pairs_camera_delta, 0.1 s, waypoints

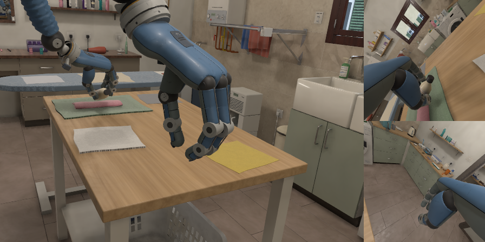R 17 34 616, -7 95 32, 88 21 -43, 29, tips 27 47 198, 37 102 200, 7 102 200, -22 102 194. L -349 -126 1415, -2 75 66, -83 35 -43, 37, tips 27 -42 198, 37 -105 200, 7 -104 200, -22 -99 194. Camera 448, 7 -95 -31

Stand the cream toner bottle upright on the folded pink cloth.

R: position x=+0 y=+0 z=+0 grip=+1 thumb thumb_x=-1 thumb_y=+0 thumb_z=+1 index index_x=+0 index_y=+0 index_z=+0 middle middle_x=+0 middle_y=+0 middle_z=-1 ring ring_x=+0 ring_y=+0 ring_z=+0 | L: position x=-8 y=-13 z=+16 rotation rx=-5.7 ry=-5.6 rz=-16.3 grip=-14 thumb thumb_x=+1 thumb_y=-16 thumb_z=-4 index index_x=+0 index_y=+9 index_z=-2 middle middle_x=+0 middle_y=+7 middle_z=-2 ring ring_x=+0 ring_y=+0 ring_z=+0
